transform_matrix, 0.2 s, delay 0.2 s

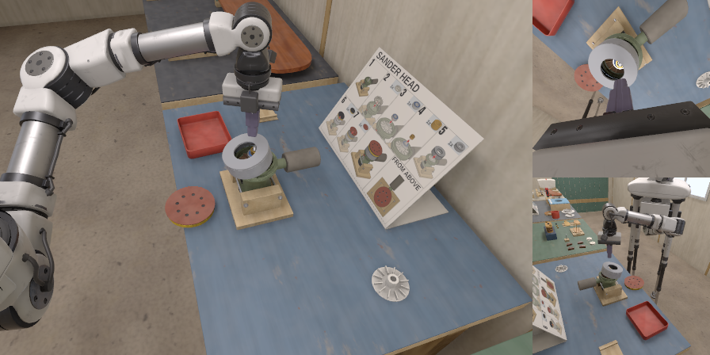R 720 -168 1039, 1 0 -100, 25 -97 0, 0. Base. Camera 184 -419 1512, 64 26 -73, 40 -92 3
matrix: 0.968 0.252 0.006 0.720 0.252 -0.968 0.004 -0.168 0.007 -0.002 -1.000 1.039; gripper: 0.000
base: 0.000 0.000 0.000

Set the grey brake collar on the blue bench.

matrix: 0.965 0.236 0.113 0.711 0.249 -0.961 -0.121 -0.128 0.080 0.145 -0.986 1.013; gripper: 0.038
